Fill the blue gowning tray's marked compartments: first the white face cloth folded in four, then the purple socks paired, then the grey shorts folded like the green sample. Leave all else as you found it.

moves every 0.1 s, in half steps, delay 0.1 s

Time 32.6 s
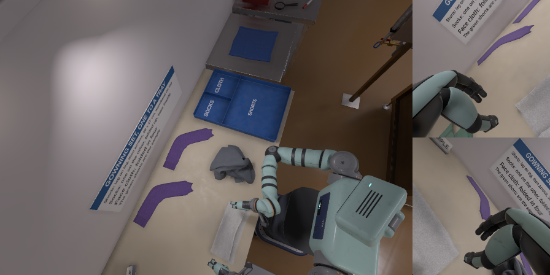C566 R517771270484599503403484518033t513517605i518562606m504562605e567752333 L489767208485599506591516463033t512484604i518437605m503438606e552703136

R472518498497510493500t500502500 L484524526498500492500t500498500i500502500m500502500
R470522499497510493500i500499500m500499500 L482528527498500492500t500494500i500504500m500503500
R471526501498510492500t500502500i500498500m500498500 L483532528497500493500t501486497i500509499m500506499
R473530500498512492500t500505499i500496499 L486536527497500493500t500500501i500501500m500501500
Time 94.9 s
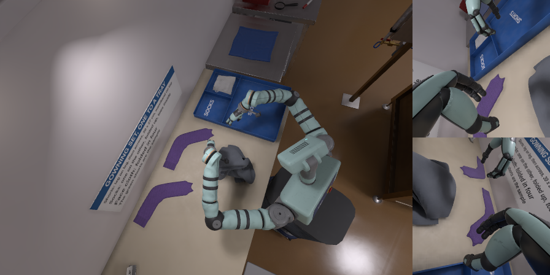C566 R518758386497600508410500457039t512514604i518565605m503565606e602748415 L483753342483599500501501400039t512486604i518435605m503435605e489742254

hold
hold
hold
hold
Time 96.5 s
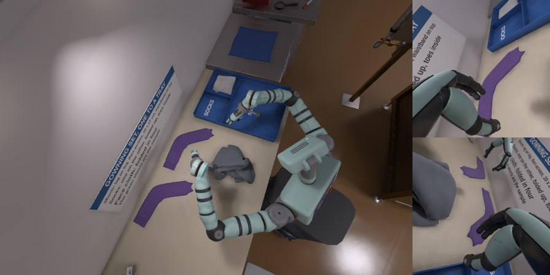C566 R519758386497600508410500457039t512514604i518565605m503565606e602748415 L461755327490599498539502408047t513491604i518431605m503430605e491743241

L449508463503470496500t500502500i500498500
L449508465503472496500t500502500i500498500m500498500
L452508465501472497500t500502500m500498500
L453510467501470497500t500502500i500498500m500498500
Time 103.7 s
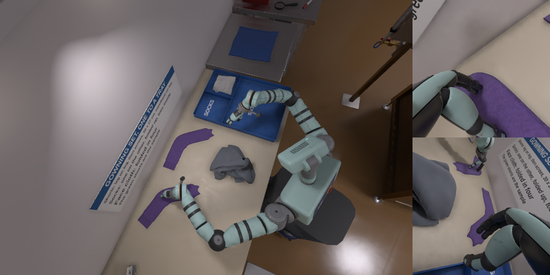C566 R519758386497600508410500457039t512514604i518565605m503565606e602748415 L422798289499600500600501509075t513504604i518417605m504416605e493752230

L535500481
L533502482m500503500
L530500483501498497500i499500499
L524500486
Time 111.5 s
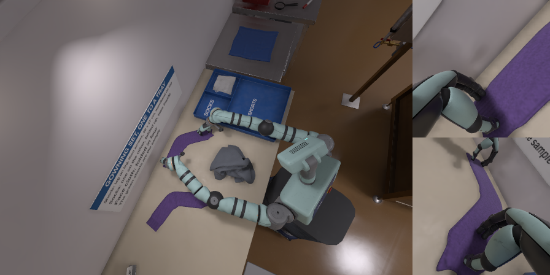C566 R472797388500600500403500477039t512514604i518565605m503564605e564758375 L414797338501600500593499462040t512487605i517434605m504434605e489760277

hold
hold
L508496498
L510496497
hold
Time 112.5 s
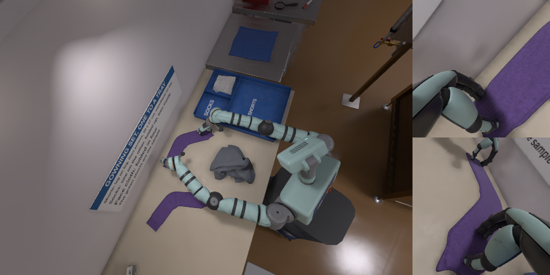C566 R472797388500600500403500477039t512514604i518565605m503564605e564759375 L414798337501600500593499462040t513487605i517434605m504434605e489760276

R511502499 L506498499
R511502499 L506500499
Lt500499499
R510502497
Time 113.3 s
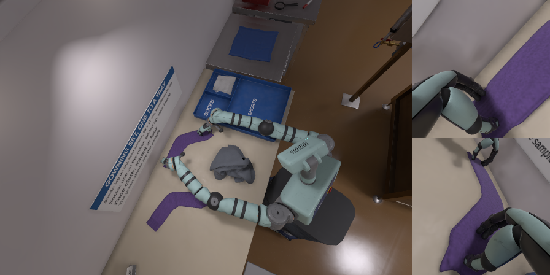C566 R472798388500600500403500477038t512514604i518565605m503565605e565760376 L414798337500600500593500462039t512487604i517434605m503434605e489760276

Lm500500501
Lt501501501
Rm501501501
Rt501500501
hold
Rm500501500 L504502498
hold
Rt501506500i500494500m500495500 Lt500495500i500505500m500505500
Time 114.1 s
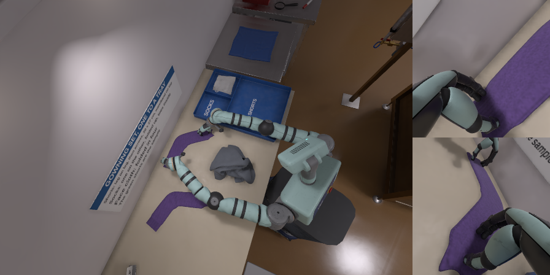C566 R472798388500600500403500477038t512515605i518564606m504565605e565760376 L414798337500600500593500462040t513487605i518434605m503434605e489761277

R508504498t500506500
Rt500506500i500493500m500495500 L504500498t500495500i500505500m500505500
R507502501t500506500i500493500m500495500 Lt500494500i500505500m500505500
Rt500506500i500493500m500495500 Li500505500m500505500
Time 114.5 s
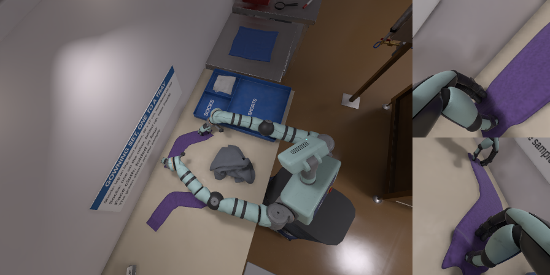C566 R472798388500600500403500477026t513520605i518558606m504559605e565760376 L414798337501600500593499462029t513483605i518440605m503440605e489760277

Rt500506499i500492499m500495500 Lt500494499i500505500m500505500
Rt500507499i500492499m500495500 Lt500494499i500505500m500505500
Ri500493500m500495500 Lt500494500i500505500m500505500
Rt500504500i500494500m500495500 Li500505500m500505500
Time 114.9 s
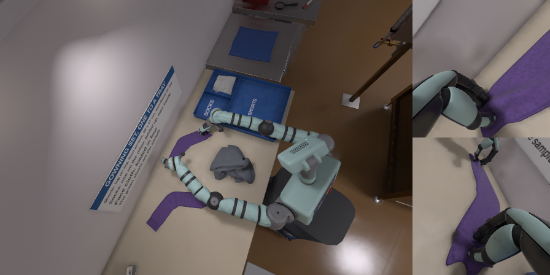C566 R472798388500600500403500477012t513527604i518549606m504552605e564760375 L414798337501600500593499462017t513477604i518447605m503447605e489760277

R510504497t500504500i500494500m500495500 Lt500496500i500505500m500505500
Rt500504500i500493499m500495500 Lt500495500i500505500m500505500
R509502500t500505500i500493499m500495500 L504502500t500494500i500505500m500505500
R509504500t500505500i500493498m500495500 Lt499494500i500505500m500505500
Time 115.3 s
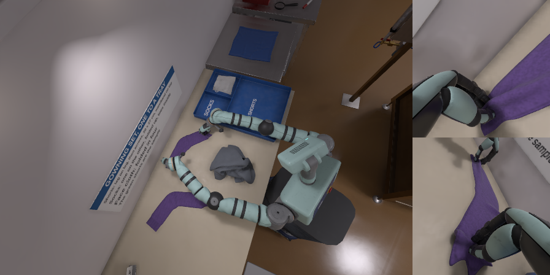C566 R472798388500600500403500477003t513530605i518544606m504547606e565760376 L414798337501600500593499462007t513473605i518453605m503453605e489760276

Rt500506500m500494500 L504502498t500494500i500505500m500505500
Rt500502499i500497499m500494499 Lt500493499i500506499m500505500
R507506501m500494499 Lt500492499i500506498m500506499
Rt502519493i498489495m500494496 Lt499497499i500506498m500506499
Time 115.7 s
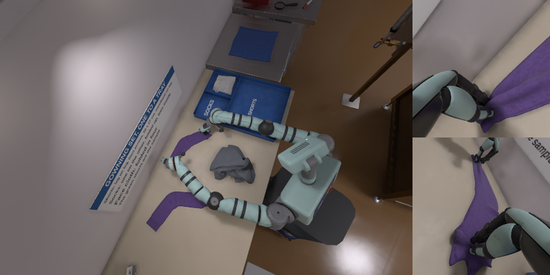C566 R472798388500600500403500477000t512529605i518541605m504542606e564760375 L414798337501600500593499462001t513470606i519457606m503457606e489760277

Rt504534484i496480489m501490494 L504502498t501481493i498511496m501506497
R509506500t507546471i495473482m501486491 Lt503466482i496521489m501511493
Lt506455470i496529482m502515490
R507506501
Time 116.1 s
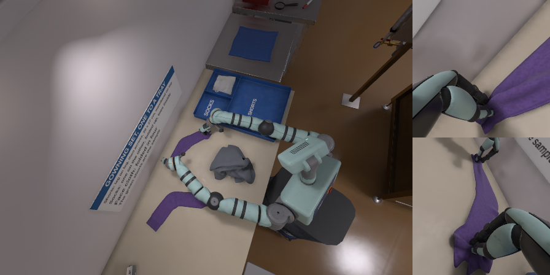C566 R472798388500600500403500477000t510534605i518537604m503542605e565760376 L415798337501600500593499462000t513470606i518458606m504459605e489760276

hold
hold
Lm502514491
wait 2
R508494498499500503500 L504492498501500502500
R508482498 L505478497502500504500
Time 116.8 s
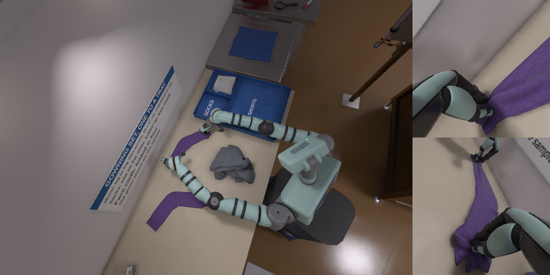C566 R472798388500600500403500477000t511534605i518537604m503543606e565762378 L415797337500600500593500462000t513469605i518457606m503459605e489760276

R512466497498500505500m501484490 L508464498501498506500
R516452492499502507500 L512452497502498508500
R520448490497504508500 L515446495503502507500
R519444489497504508500 L516444492503504507500
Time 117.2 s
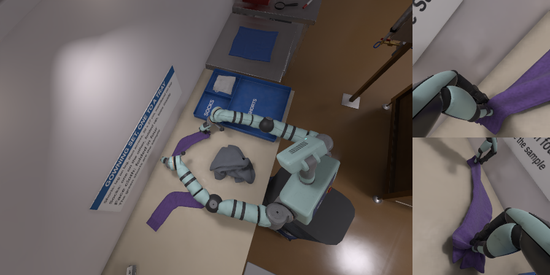C566 R473790387496600500403496478000t511534604i518537604m504543606e569764385 L415790337495600501593505463000t513469605i518457606m503459605e488757271

R520446486497506508500 L516444488503506507500
R523444482497508508500 L515444486503508507500
R526444476497506508500 L517444485503508507500
R526446472497506508500 L518442482503508507500
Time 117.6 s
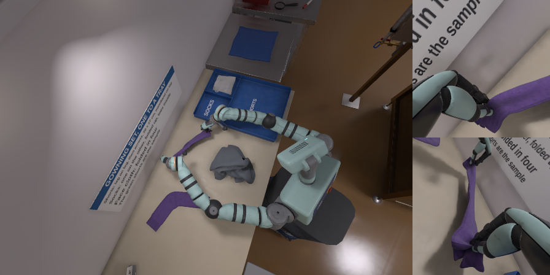C566 R477778383489599499402489483000t511534604i518537604m504543606e573764391 L418778335490599505590511458000t513469605i518457606m503459605e487753263

R528448471497508508500 L517446481503508507500
R527454469497508508500 L515454480503508507500
R525460465497506508500 L512460479503508507500e503486474
R524466466499508507500 L510466480503508507500
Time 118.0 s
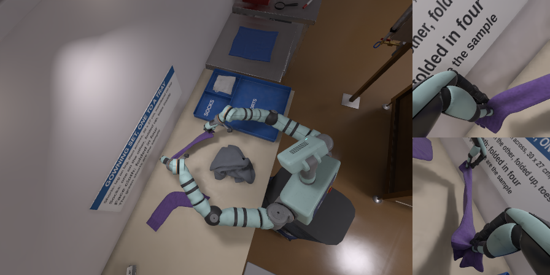C566 R482767376482598498402482489000t511535604i518537604m504543606e575763395 L420767330484598508587518453000t513469605i518457606m503459605e488750256

R523472464499510507500 L507470479504510505500
R519476462498512505500 L503476479504512503500t506456471
R517478456499514503500 L500478478501512502500
R516480450499514503500 L501480475501512502500
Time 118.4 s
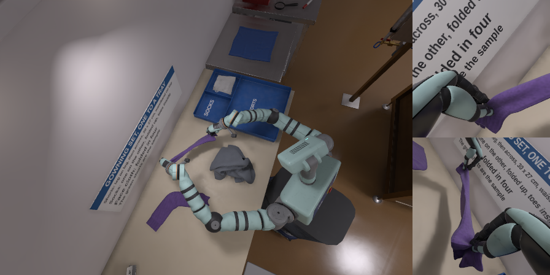C566 R485762368478597499403478497000t511535604i518537604m504543606e576761395 L421761326482598512582522447000t513469605i518457606m503459605e488748250

R513482445499512503500 L500482473502512504500
R512484443499512503500 L499484471502514504500
R510488444501512502500 L498486472502512504500
R509490449501512502500 L498490477503510501500
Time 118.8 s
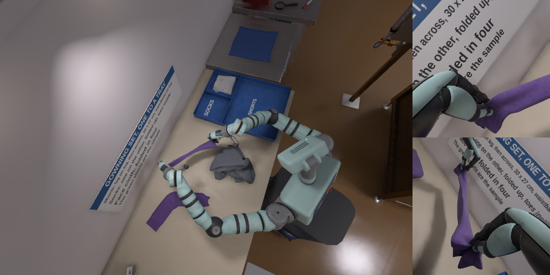C566 R487758356475597502403475507000t510536604i518537604m504544606e573758391 L420758320481597515576524440000t514469605i518457606m503459605e489748244

R509494458499510503500e489486481 L497492479501508502500
R508496470499506503500t510539473 L497496486501506502500
R505496482i497484488m501481489 L501496493
R504496494
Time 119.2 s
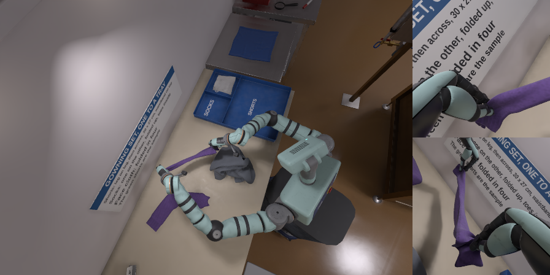C566 R488758347474597503404474513000t509539603i516530600m504546607e571755388 L418758316481597517572526436000t514469605i518457606m503459605e489749242

R504498500t510536474
hold
hold
hold
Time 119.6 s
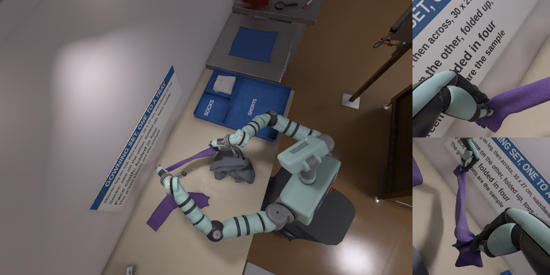C566 R488758347474597503404474513000t509539603i516530600m503546607e571755388 L418757316481597517572526436000t514469605i518457606m503459605e489749242

L503498501
R505496502
R505498502500502500500
L503496501
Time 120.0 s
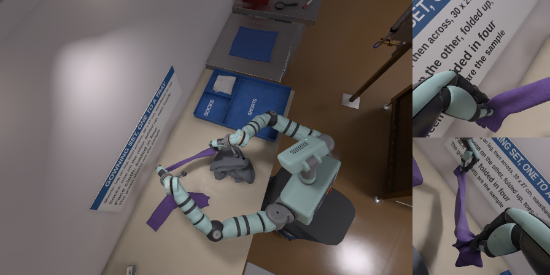C566 R488758347474597503404474513000t509539603i516530600m503546607e571755388 L418758316481597517572526436000t514469605i518457606m503459605e489749242

R503496501500500500500
hold
hold
B499503502
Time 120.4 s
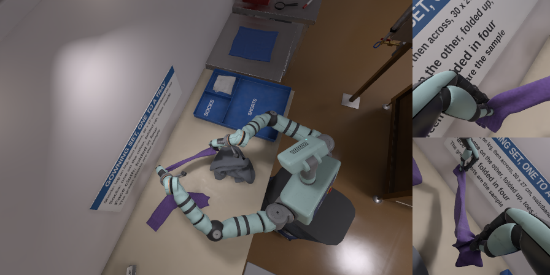C566 R488758348475597503404474514000t509539603i516530600m503546607e571755388 L418758316481597517572526436000t514469605i518457606m503459605e489749243

B497513511
B493528523
B490540532
B488546537
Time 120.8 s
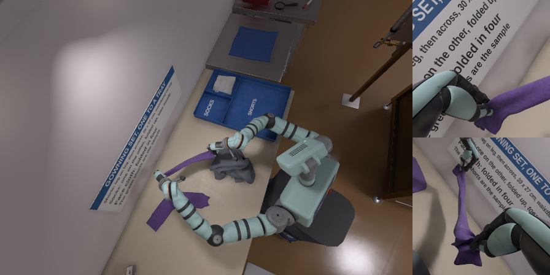C566 R482758335474597501404474509000t509539603i516530600m503546607e560755373 L414757300479597515575526439000t514469605i518457606m503459605e487749223

B488546537
B491538531
L510492511498502501500 B494525521
hold
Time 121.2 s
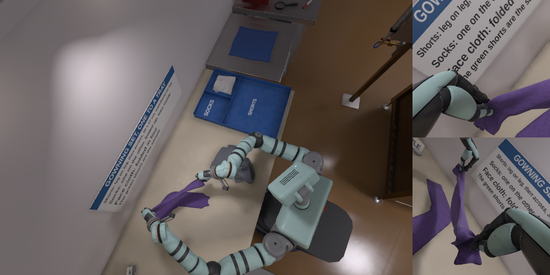C566 R469758299474597500403474499000t509539603i516530600m503546607e545755352 L404758257479597515581526448000t513469605i518457606m503459605e486749196

hold
R506496508
hold
hold
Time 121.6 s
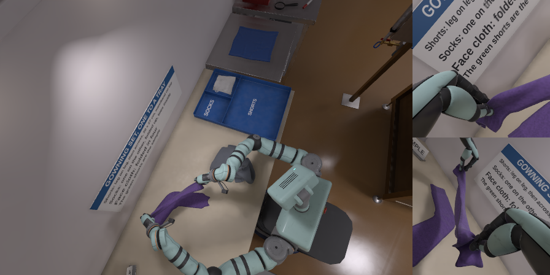C566 R469758300474597499403474499000t509539603i516530600m503546607e545755352 L405757258478597513581526447000t513469605i518457606m503459605e487749195

hold
hold
hold
hold
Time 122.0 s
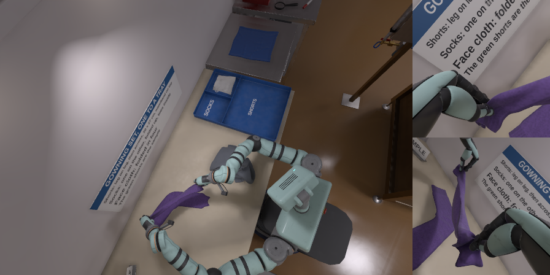C566 R469758298474597500403474498000t509539603i516530600m503546607e545755351 L405758256478597514581526447000t513469605i518457606m503459605e487749195

L504496498
hold
R504496498
hold
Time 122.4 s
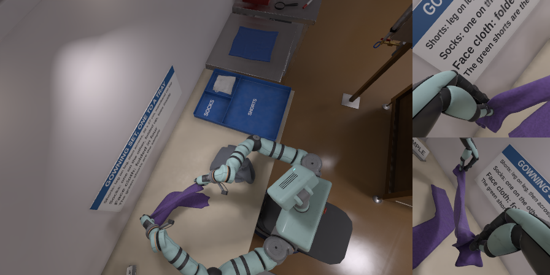C566 R469758298474597499403474499000t509539603i516530600m503546607e544755351 L405758256478597514581526447000t513469605i518457606m503459605e487749195

hold
hold
hold
hold
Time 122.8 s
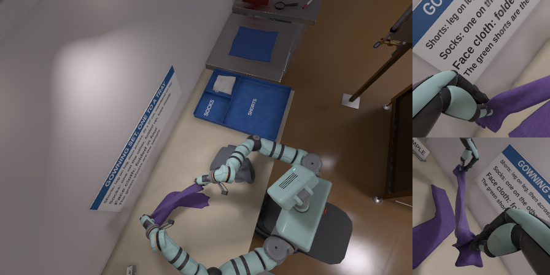C566 R469758299474597499403474499000t509539603i516530600m503546607e544755351 L405758256478597514581526447000t513469605i518457606m503459605e487749195

hold
R494496505 L493496512501500502500
R483498511500502500500 L482496522502502504500
R473498518 L474498533502502504500
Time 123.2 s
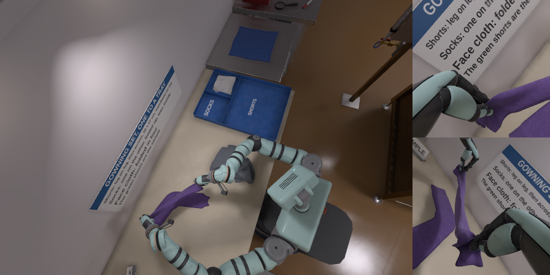C566 R468758299474597500403474499000t509539603i516530600m503546607e544755351 L403758258478596515581527447000t513469605i518457606m503459605e485749198

R468498520501502502500 L467498538503502505500
R464498522499504503500 L463498543505504506500
R463498520 L463500543506504508500
R467500518501504502500 L465500542504504509500
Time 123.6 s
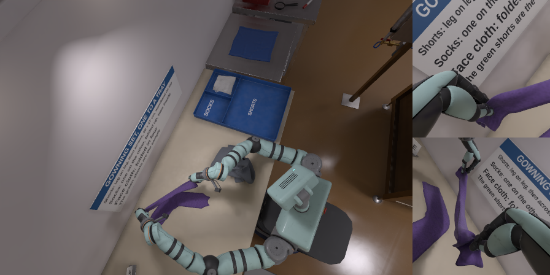C566 R459758303474597500403474501000t509539603i516530600m503546607e543755348 L395758267476595518578530446000t513469605i518457606m503459605e482750212

R470500517501504502500 L469500537504504509500
R474500515501504502500 L475500532504504509500
R480502514499504503500 L479502526504504509500
R485504510499504503500 L488502517503502507500
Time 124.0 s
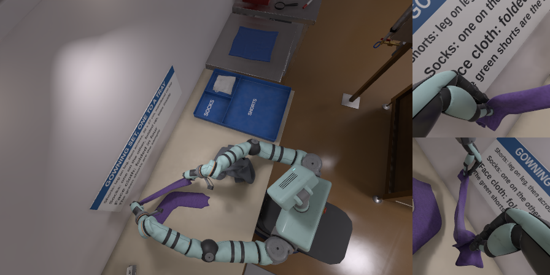C566 R452759307474597501403474504000t509539603i516530600m503546607e542754344 L387759274471593522574536444000t513469605i518457606m503459605e483747229

R488504508 L499504512501500506500e513480558
R495500504 Le509488536
L510498502501500502500
hold
